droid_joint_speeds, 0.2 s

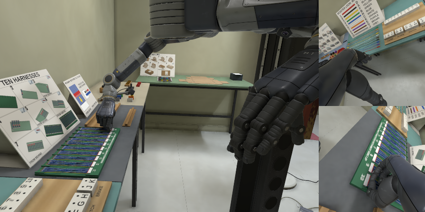R joints 63 74 -130 59 -32 46 74, 450 -352 4, 0 0 -100, 37 93 0, 0, tips 17 41 105, 19 51 108, 7 44 66, -9 40 58, -21 40 53. L joints -5 86 89 131 -55 -114 -118, 302 380 274, 0 0 -100, -100 0 0, 96, tips 15 12 123, 21 -106 124, 4 -106 125, -13 -107 122, -28 -104 102. Torso joints 651. Base. Camera 559 604 411, -33 -90 -28, -94 33 4

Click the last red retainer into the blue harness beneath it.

[-0.07, -0.02, 0.03, -0.13, 0.02, 0.07, -0.01, 1.00, -0.004, -0.015, 0.012, -0.006, 0.018, 0.011, 0.000, 0.005, -0.004, -0.004, 0.009, -0.006, 0.000, 0.000, 0.000, -0.04, 0.00, 0.00, -0.01, 0.01, 0.03, 0.04, 0.00, 0.000, 0.000, 0.000, 0.000, 0.000, 0.000, 0.000, 0.000, 0.000, 0.000, 0.000, 0.000, 0.000, 0.000, 0.000, 0.000, -0.001, 0.000, 0.00]
